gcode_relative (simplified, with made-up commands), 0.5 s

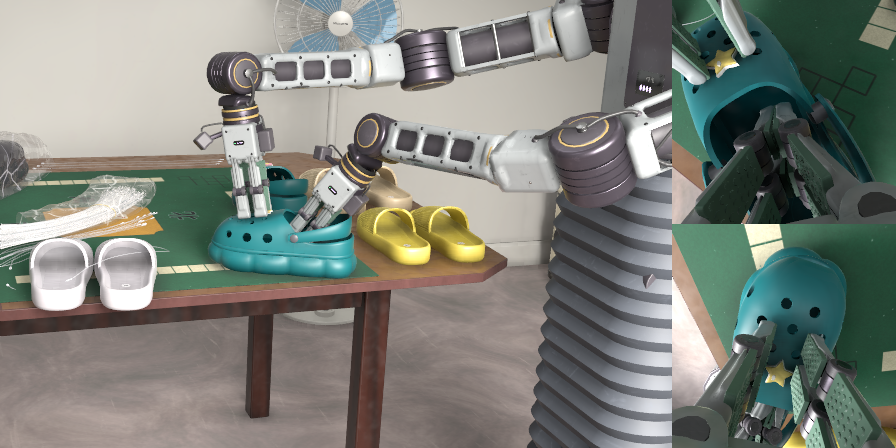R 668 -358 108, -16 10 -98, -48 -88 -1, 26. L 588 -322 66, 42 -43 -80, -71 -70 0, 0. Camera 1184 1324 585, -36 -89 -28, -93 36 6

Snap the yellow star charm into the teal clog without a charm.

T1 G91 G1 X-3.6 Y2.3 Z7.6 A-4.8 B-8.9 C0.4 S0.1
T2 G91 G1 X0.0 Y0.0 Z0.0 A0.0 B0.0 C0.0 S0.1
